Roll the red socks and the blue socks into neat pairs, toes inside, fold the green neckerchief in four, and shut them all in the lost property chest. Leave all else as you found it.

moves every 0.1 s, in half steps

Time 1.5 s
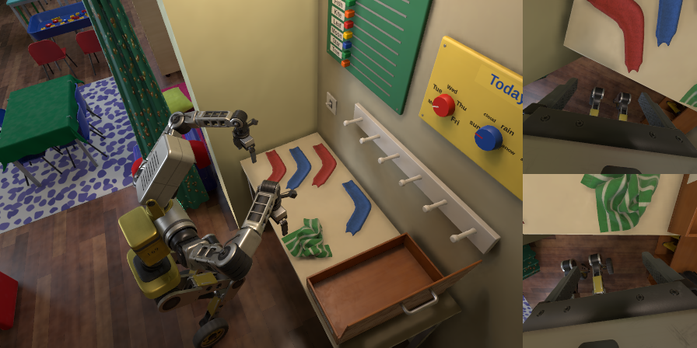C548 R480770427500600500557500418110e453710360 L450768522500600500557500418110e381724539

hold
R500496500 L500496500
R500488500e500488500 L500488500e500488500
R500476500e500474500 L500476500e500474500
R500466500e500462500 L500464500e500462500
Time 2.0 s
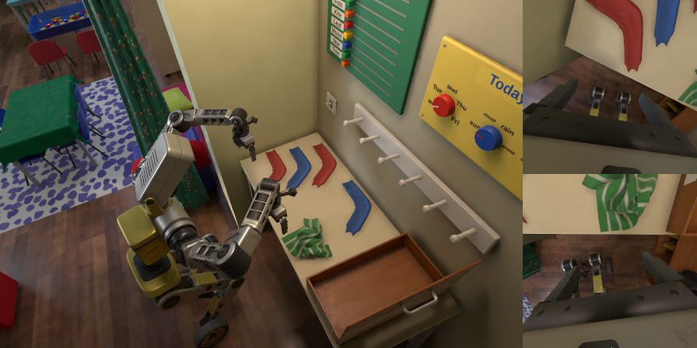C548 R480766427500600500557500418110e453707360 L450764522500600500557500418110e381721539

R500456500e500458500 L500456500e500458500
R500446500e498454500 L500446500e500454498
R500448500e498456500 L500448500e500454498
R500454500e500458500 L500454500e500456498
R500458500e500458500 L500460500e500458500
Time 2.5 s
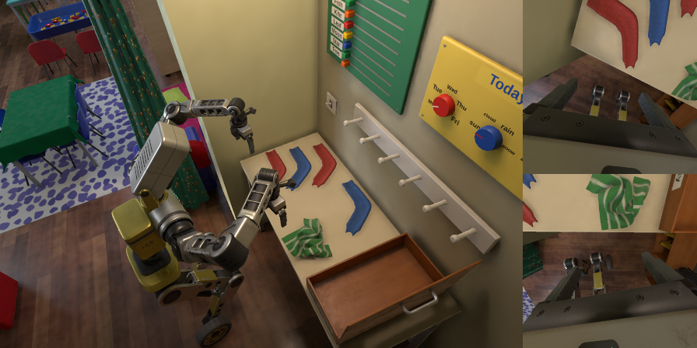C548 R480753427500600500557500418110e453696360 L450751522500600500557500418110e381709539

R500458500e500458500 L500458500e500458500
R500460500e500458500 L500460500e500460500
R500460500e500458500 L500460500e500460500
R500462500e500458500 L500462500e500460502
R500458500e500458500 L500458500e500458500
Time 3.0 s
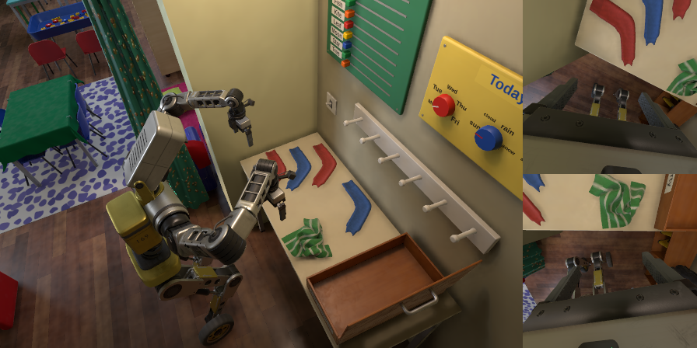C548 R480742427500600500557500418110e453684360 L450740522500600500557500418110e381698539

R500460500e500460500 L500460500e500458500
R500460500e500460500 L500458500e500458500
R500462500e500460500 L500462500e500460500
R500462500e500460500 L500462500e500462500
R500462500e500460500 L500462500e500462500
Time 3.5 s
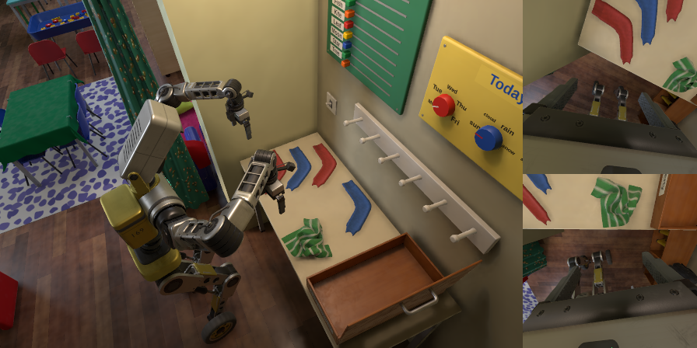C548 R480732427500600500557500418110e453673360 L450730522500600500557500418110e381687539

R500460500e500460500 L500460500e500460500
R500464500e502462498 L500466500e500462502
R500476500e504466499 L500476500e499468504
R500490500 L500488500
R500498500
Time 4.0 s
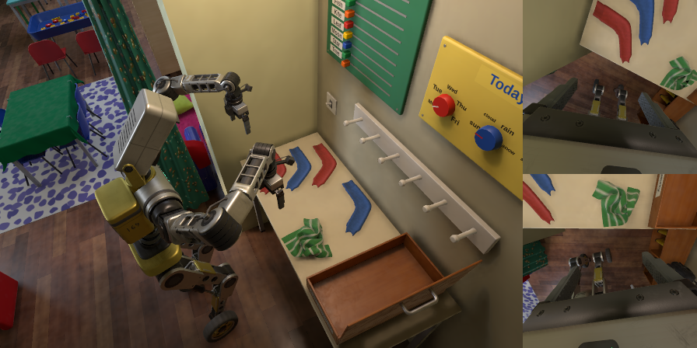C548 R480725427500600500557500418110e453665360 L450723522500600500557500418110e381679539

hold
hold
hold
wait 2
R505498495502502498500
R510500490502504498500
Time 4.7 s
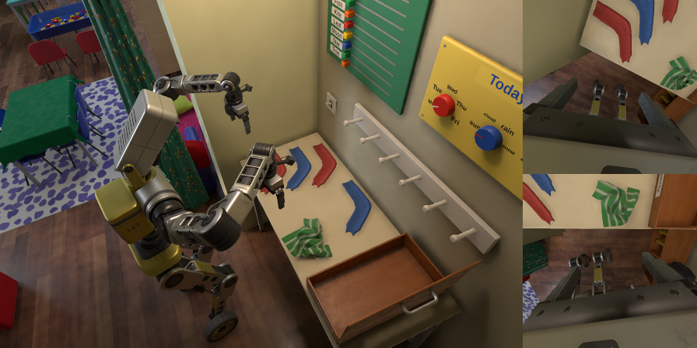C548 R480725426501600500557500418110e453665359 L450723522500600500557500418110e381679539

R516502483505506497500e492506480
R522502476507508495500e488508473
R525502471511512496500e486516464
R528506465513514495500e485524460
R531512464513514495500e483530455
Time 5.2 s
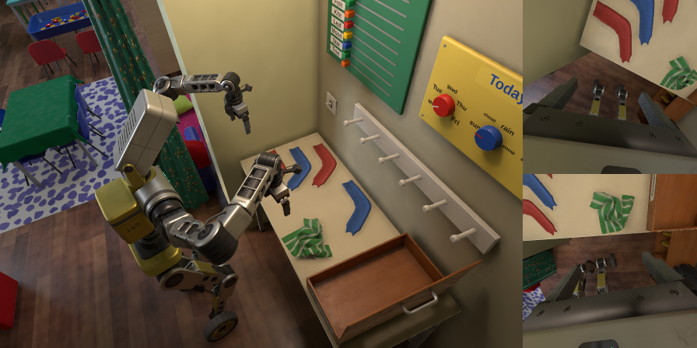C548 R486726420504600509549505413110e450669351 L450723522500600500557500418110e381679539

R531516462515512495500e484536453
R531522464517514496500e484544451
R530528468520514494500e484552451
R526536475522510495500e489562457
R524542485521508497500e492566461
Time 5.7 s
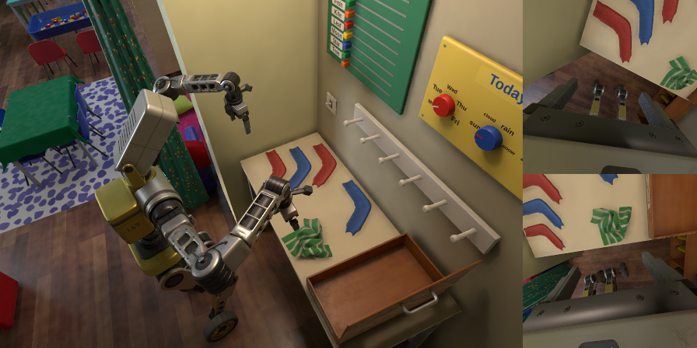C548 R494733411510596525540519410110e447682339 L450723522500600500557500418110e381679539

R519548498523504499500
R515552516523502499500e507580479
R511552533525498497500e509582486
R505552552523492497500e517584496
R496548571524486495500e528578512
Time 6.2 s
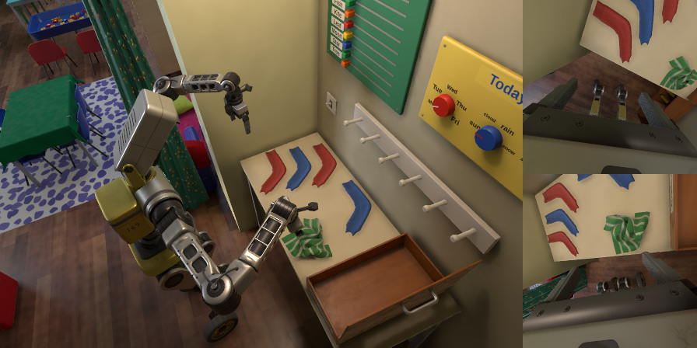C548 R498746417511588546541538417110e449703334 L450723522500600500557500418110e381679539

R488544588522482495500e534576522
R481536600522480495500e539570536
R474524615521476490500e545556547
R464516621517472487500e547544554
R454506621515468487500e548532560
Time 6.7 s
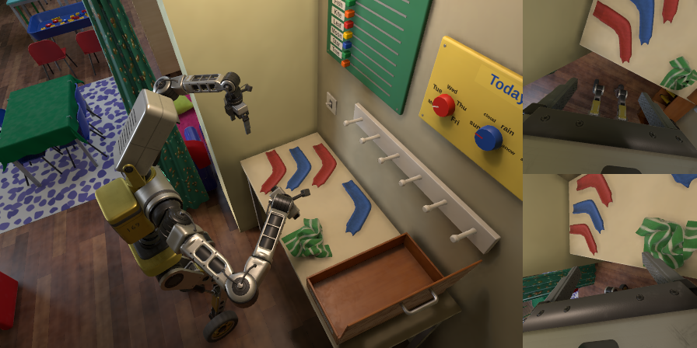C548 R493755441506578562557548433110e460721345 L450723522500600500557500418110e381679539

R446500619514466485500e548522568
R441494614512466482500e546512570
R437490605511466480500e541502571
R436490594509466479500e537492570
R436490584507468479500e534482567
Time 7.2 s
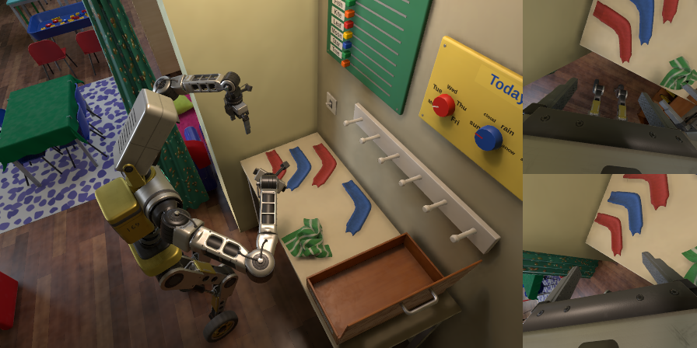C548 R478754472497571571581543461110e471723364 L450723522500600500557500418110e381679539

R437492572505470479500e529476562
R441494561503472478500e524474559
R448496548501474478500e519472553
R454498539501478480500e515470544
R460498530502480484500e510472539
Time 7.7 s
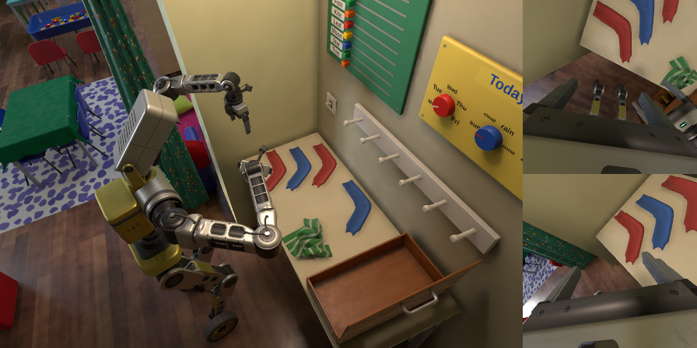C548 R461752489492570571596524487110e477716379 L450723522500600500557500418110e381679539

R468500524501484486500e507476532
R476502517501486488500e505482524
R483502511500490492500e504482519
R490500506499494496500e501490513 Le500504500
L500500500
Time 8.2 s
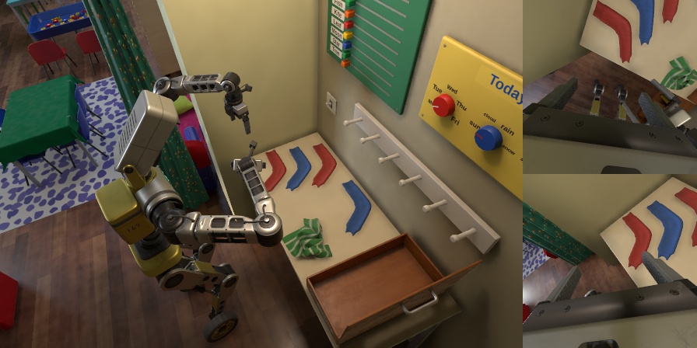C548 R455752494491571570599515498110e478711385 L450723522500600500557500418110e381679539

R500498502500500500500
hold
R500500500
hold
B500500497
B499500488
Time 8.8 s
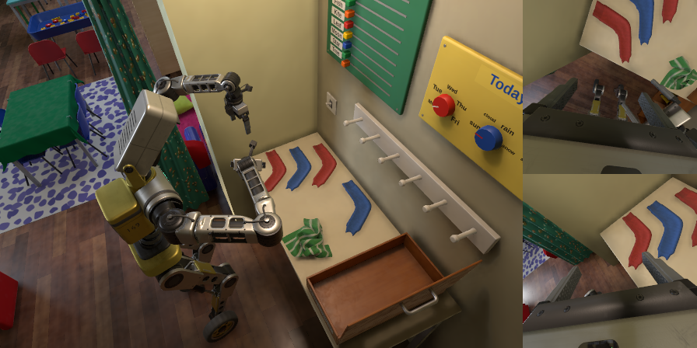C548 R455752493491571570599515498110e478711385 L451723522500600500557500418110e381679539

B498500477
R500500498 B497500466
L500500498 B496500457
R500500498 L502500498 B496500448
B495500439
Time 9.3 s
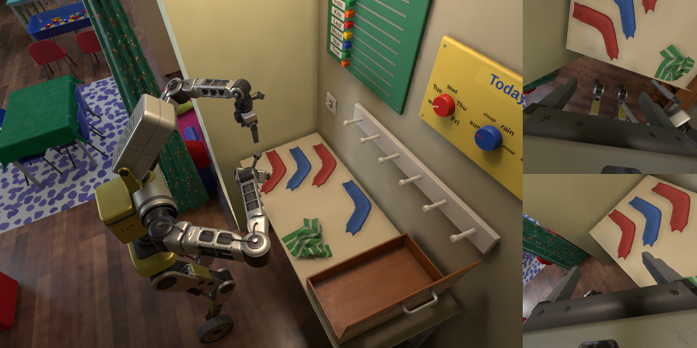C548 R462752477502571571597515483110e470711369 L462723506500600500544500410110e394679535

L500500498 B495501432
R500500498 B494501427
B494500423
L500500498 B494500421
B494501419
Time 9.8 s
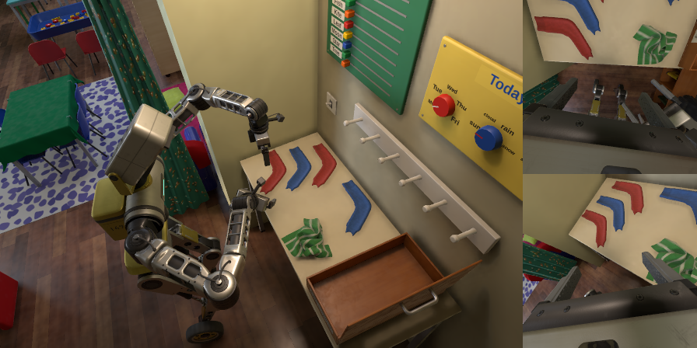C548 R468752446521571568589515456110e446711340 L476723474500600500517500401110e418679521

B493501420
B493500422
B494500425
B495500430
B495501436
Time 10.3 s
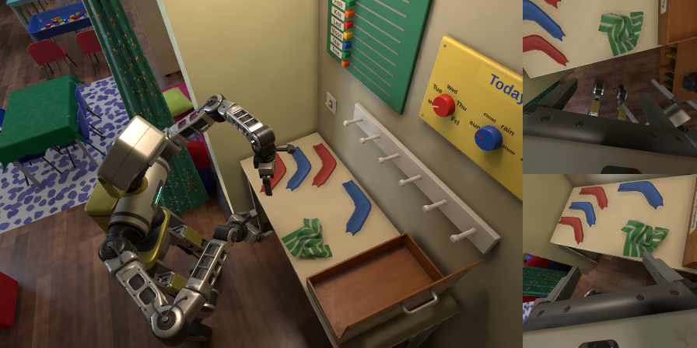C548 R465752415539571559573515433110e414711319 L480723439500600500489500401110e438679500

B495500444
L500498502 B496500453
B497500462
R502500502 L502500502 B498500472
B499500483
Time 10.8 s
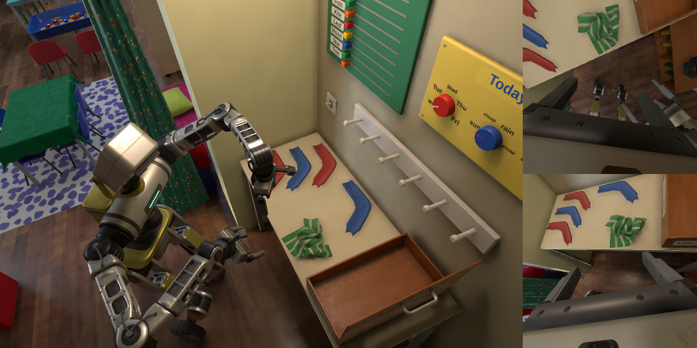C548 R459752399548571553563515423110e393711311 L478723421500600500474500403110e446679485

R502500502 L501500504 B501500493
B509500494
B522500486
L503502497 B537499475
L503504495 B549499467
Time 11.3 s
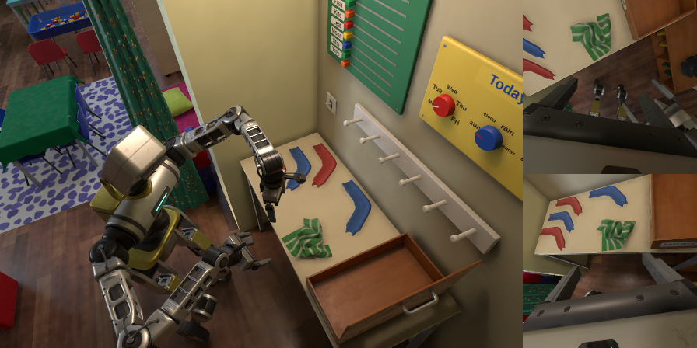C548 R468752390551571550558515420110e395711307 L488723411500600500469500405110e457679479

B557498462
B560498460
B558498460
L500500498 B553498464
B544498470
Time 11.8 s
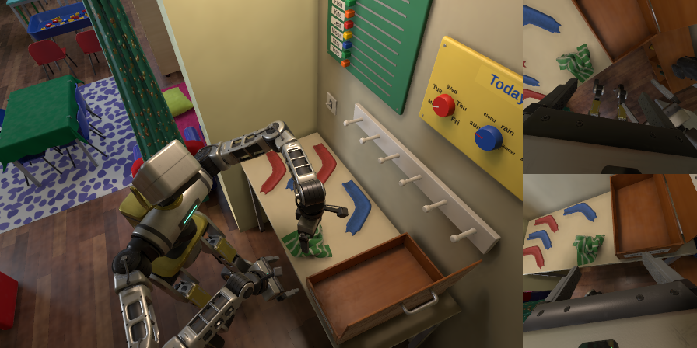C548 R490752364557571542546515413110e406711293 L513723382500600500456500410110e492679453

B532499478
B517500488
L497498505 B506500500
B503500514
B508500529
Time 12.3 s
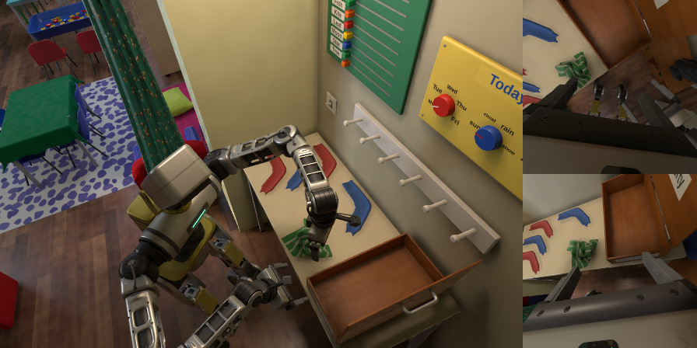C548 R496752360557571542546515412110e411711288 L519723378500600500455500410110e501679446

R504502501 B515501543
R503502503 L504502501 B520501555
B523501564
L502500502 B525501571
L500500502 B526502574
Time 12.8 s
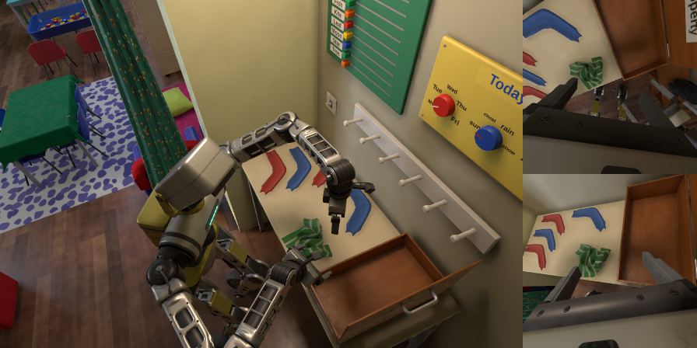C548 R516752380546571554564515425110e446711290 L534723403500600500477500403110e501679464

B526502573
B525502569
B522501563
B518501553
B514501541
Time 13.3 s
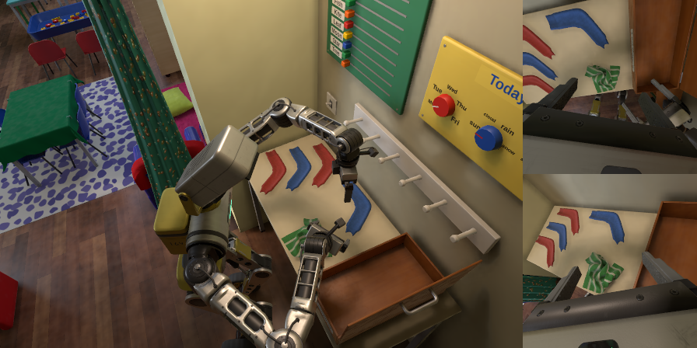C548 R532752405533571563580515442110e486711301 L544723431500600500500500400110e497679483

B509500526
L500500498 B504500512
R499498496 L499498494
L499498496
hold
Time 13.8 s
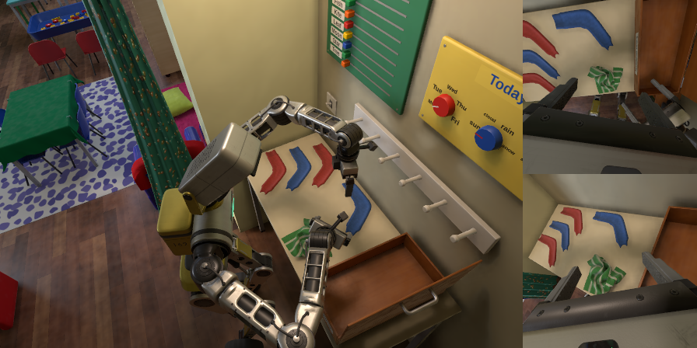C548 R533752408531571564582515444110e494711304 L545723434500600500503500400110e496679487

hold
hold
L500502500498498500500
L498506500496494501500
L497512497489488504500
L495518495482482506500
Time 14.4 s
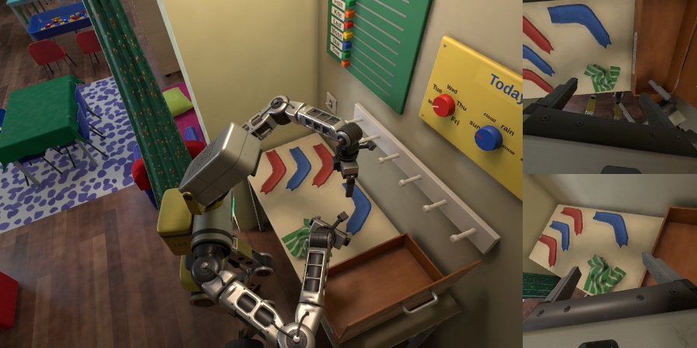C548 R533752408531571564582515444110e494711304 L544725434499600494509494401110e496680488

L493522494475474509500e493514531
L489524493470466514500e489516541
L485524493465458519500e485522548
L485526493460450524500e481530555
L486522491457440529500e476536562
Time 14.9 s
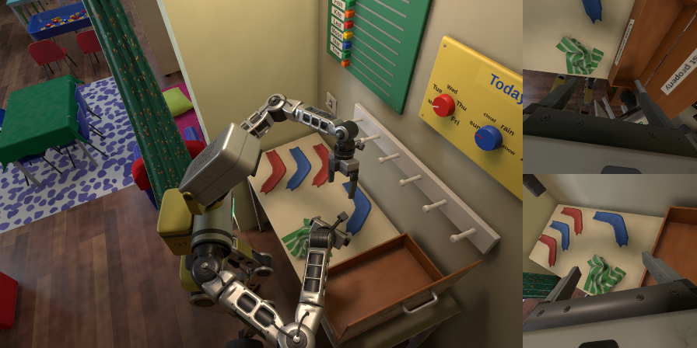C548 R533752408531571564582515444110e494711304 L542731432492594466543472414110e493686500

L485516493453434536500e471540565
L487510495449426544500e462544569
L491504502447420554500e454544569
L497496512443414561500e443546571
L505492524441410571500e436544567
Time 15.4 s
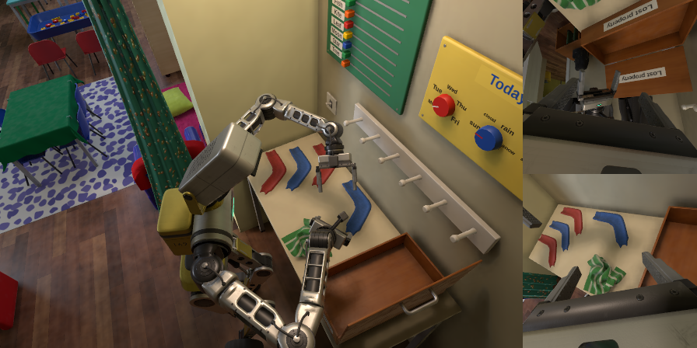C548 R533752408531571564582515444110e494711304 L539732433501559419598483489110e482697518

L514492540439408580500e426546565
L522494556435406588500e419544560
L524500575432406593500e410538553
L523512596429406597500
L520526613425406598500
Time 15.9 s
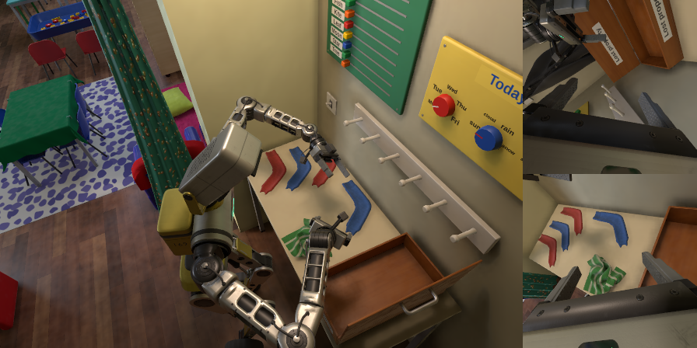C548 R533752408531571564582515444110e494711304 L544733452547522415552572547110e459708533

L510544627420404599500
L494562636419406596500
L475576640420406593500
L453588637420406589500
L431596632422406581500
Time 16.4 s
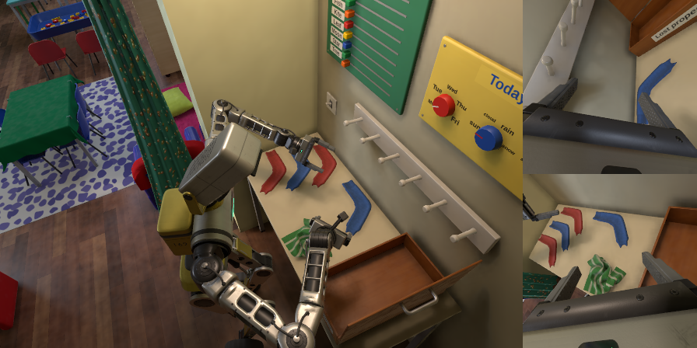C548 R533752408531571564582515444110e494711304 L537752488586532460456587477110e430712537

L412600626428406574500
L396598616436406567500
L381596602443408561500
L372586586451412554500e424480475
L370574567456418550500e434476475
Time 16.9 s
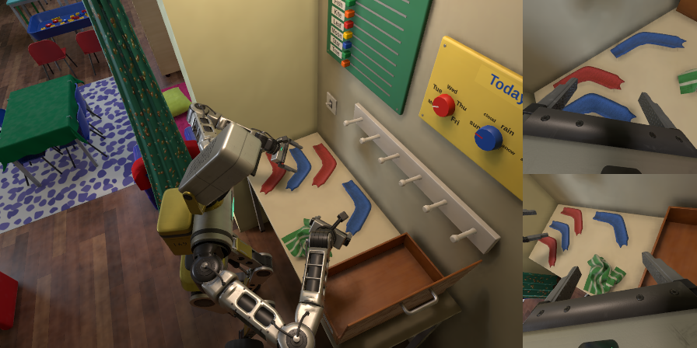C548 R533752408531571564582515444110e494711304 L506777516572569502476529407110e405710532

L372564549461426545500e440478474
L380552532468434540500e452484475
L393540519474444533500e458486476
L410530508479454528500e464490479
L427522504485462521500
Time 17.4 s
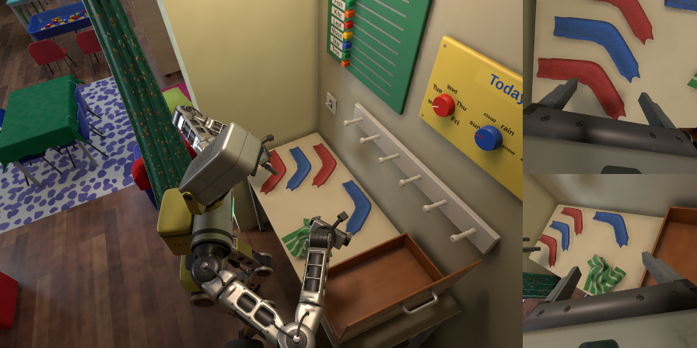C548 R533752408531571564582515444110e494711304 L477788521542590513524502403110e392705525

L447514500490472516500
L466508498493484511500
L485502501497494505500
L498500502
L502500500500500500500
hold
